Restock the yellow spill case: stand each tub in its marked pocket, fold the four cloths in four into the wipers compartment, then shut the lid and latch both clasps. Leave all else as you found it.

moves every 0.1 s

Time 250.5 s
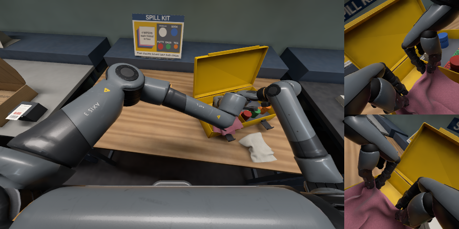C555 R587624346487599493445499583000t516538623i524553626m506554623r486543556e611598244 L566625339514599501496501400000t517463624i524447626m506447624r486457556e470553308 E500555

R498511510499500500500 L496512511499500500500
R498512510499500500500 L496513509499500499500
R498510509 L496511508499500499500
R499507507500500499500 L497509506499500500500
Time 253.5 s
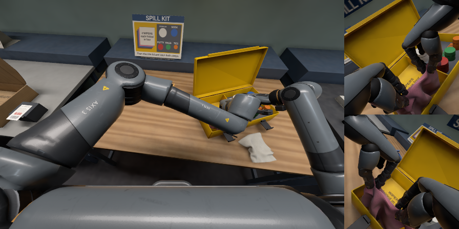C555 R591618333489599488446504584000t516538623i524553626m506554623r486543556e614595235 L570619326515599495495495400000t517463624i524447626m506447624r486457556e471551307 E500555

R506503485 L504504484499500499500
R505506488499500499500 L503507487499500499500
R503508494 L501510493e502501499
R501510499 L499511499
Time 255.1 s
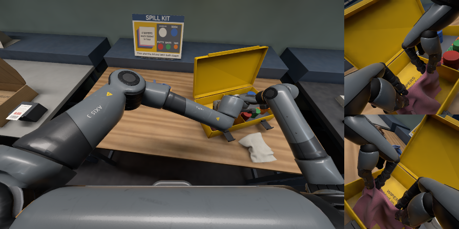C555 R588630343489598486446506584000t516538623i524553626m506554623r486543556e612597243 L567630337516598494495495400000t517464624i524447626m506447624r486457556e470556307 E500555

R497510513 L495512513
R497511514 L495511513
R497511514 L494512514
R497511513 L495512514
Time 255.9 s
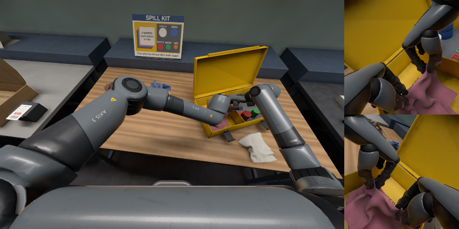C555 R585640355489598486446506584000t516538623i524553626m506554623r486543556e607599253 L563640348516598494495495400000t517464624i524447626m506447624r486457556e470561306 E500555

R497512513 L495513513
R497511513 L495513513
R497511512 L495512512
R497510511 L495511511
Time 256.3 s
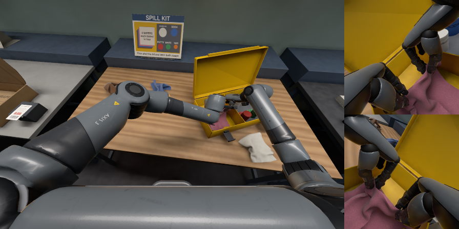C555 R583645360489598486446506584000t516538623i524553626m506554623r486543556e605600258 L562645353516598494495495400000t517464624i524447626m506447624r486457556e471565305 E500555

R498510511 L495511510
R498509510 L496511510
R498508510 L496510510
R498509509 L496509510
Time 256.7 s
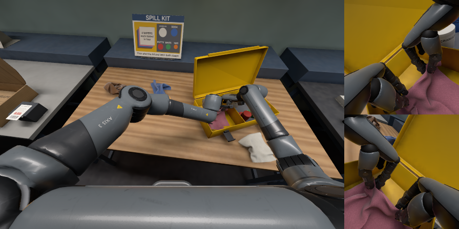C555 R582649364489598486446506584000t516538623i524553626m506554623r486543556e602600262 L561650358516598494495495400000t517464624i524447626m506447624r486457556e472568304 E500555

R498509510 L496510509
R499509510 L496510509499500500500e503512494
R498508510 L495510510
R498508509 L495510509
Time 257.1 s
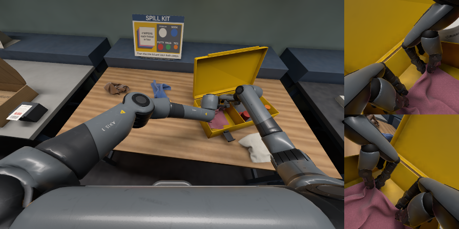C555 R581653368489598486446506584000t516538623i524553626m506554623r486543556e599600267 L559654362516598493495494400000t517464624i524447626m506447624r486457556e474572301 E500555

R499507508 L496509508
R499506507 L497507507
L498504504
hold
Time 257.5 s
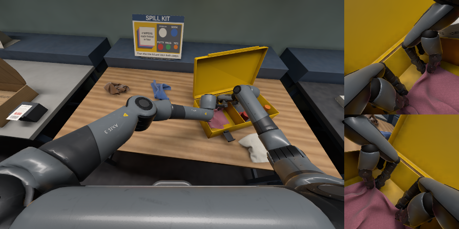C555 R580656370489598486446506584000t516538623i524553626m506554623r486543556e597600269 L559656364517598493495494400000t517464624i524447626m506447624r486457556e476574300 E500555

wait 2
R502499500t502510496i499493497m500499499r500499502 L499500500t501487495i499507497m500503497r500501502
Rt501498499i500505499m500507500r500499505 L499499499t500500498i500495499m500493499r500501505
R501498499t501490500i501512500m500512501r500498509 L499499499t500508499i501487500m500487500r500503507
R501498499t500488501i501516500m500511501r500499508 L499499499t500511500i501487499m500488501r500502507
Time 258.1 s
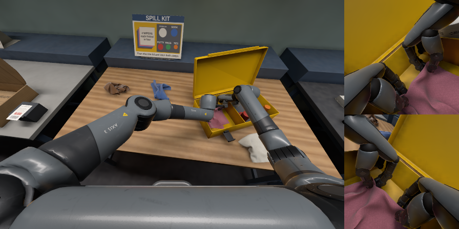C555 R581655370489598486446506584007t517536623i524558625m506561623r487541562e598600269 L559656363516598493495494400007t517465623i525441625m506440624r487459561e475574300 E500555

Ri501509499m500506501r500499505 L500498499t500510501i501490499r500501505
R500499499t500496500 L500498499t500504500i500497499
R500498499t500499500 L501498499
R500498499i500499500 L501495498
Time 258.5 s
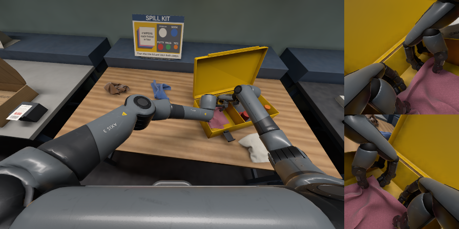C555 R581655370489598486446506584023t517527623i525567624m506567624r487540566e598600269 L559655363516598493495494400024t517473623i525433624m506433625r487460566e475573300 E500555

R500498499 L501491498
R500496498 L500486498
R499492498 L500482497t500498500m500502499
R500488498 L501480497t500494499i500502500m500504499r500499498
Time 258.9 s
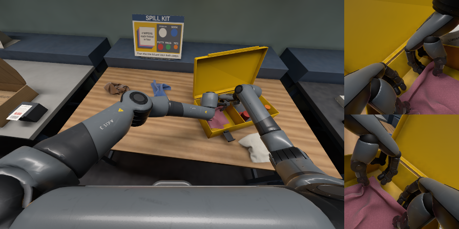C555 R581653369489598486446506584023t517527624i525566624m506567624r487540566e599600268 L559651362516598493495494400024t517473623i525433624m506433625r487460566e472570303 E500555

R501486498 L501480497t500499500i500499500m500501500r500500501
R501484497 L501480496t500502501i500500501m500499501r500500501e494487506
R501484497 L500480497e494486506
R500483498 L500480497i500501500e496486506
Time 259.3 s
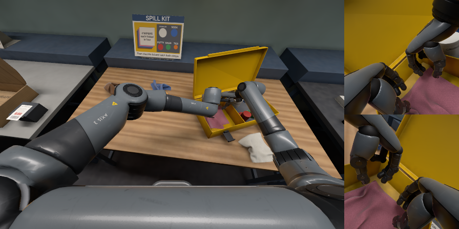C555 R581647368489599487446506584023t517527624i525566624m506567624r487540566e601599267 L559642361516598493495494400022t517472623i525433625m506434625r487460567e469565305 E500555

R500483498 L500480497m500499500
R501484497 L498480496500501501500
R501484497 L495480497
R501483497 L491482497500501501500
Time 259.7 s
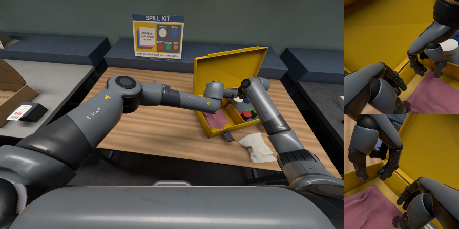C555 R581639367489598487446506584023t517527624i525566624m506567624r487540566e603598266 L558633359516599494494494400023t517473624i525434625m506433625r487460567e466560308 E500555

R501483497 L488484497501502501500
R501484496 L485487498501502501500
R502485495500501500500 L483489498500502501500
R503485493500502499500 L480491499500503501500
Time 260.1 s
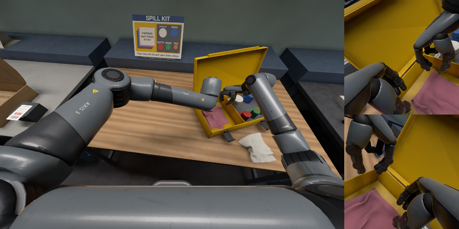C555 R582632365489599487447505584023t517527624i525566624m506567624r487540566e605596264 L552627358514599494492495400023t517473624i525434625m506433625r487460567e458556310 E500555

R504486492 L477492499501504501500e475490504
R504486492501502499500 L471492498501504502500e470487503
R505487491501502499500 L466490498501504503500e468487502
R506489490501502499500e504502489 L464490498501505503500e465487500
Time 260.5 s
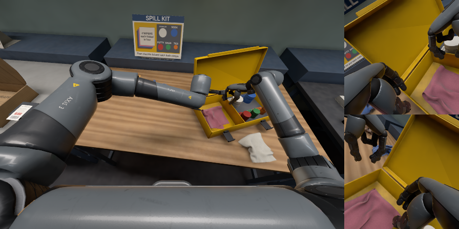C555 R584627362491599488449506586023t517527624i525566624m506567624r487540566e607596261 L540623358511599495486497401023t517473624i525434625m506433625r487460567e445552311 E500555

R507489489502503499500 L464489498501505502500e465486498
R508490487501504498500 L464489498501505502500
R510488486502504498500 L464489498501505503500
R510488483502504498500 L464490498501505503500
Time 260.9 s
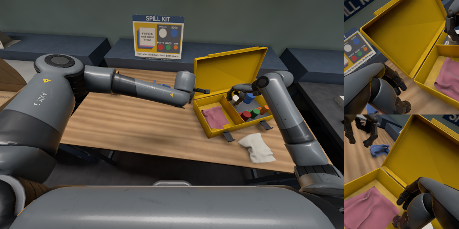C555 R588622357492599491454504589023t517527624i525566624m506567624r487540566e610596254 L524619357508600497478499402023t517473624i525434625m506433625r487460567e430547309 E500555

R512486480502505497500 L464489498501505503500
R514485479502506497500 L464489498501505502500e469485488
R515484478503506497500 L464489498501505502500
R514484478503506497500 L464489498500505503500
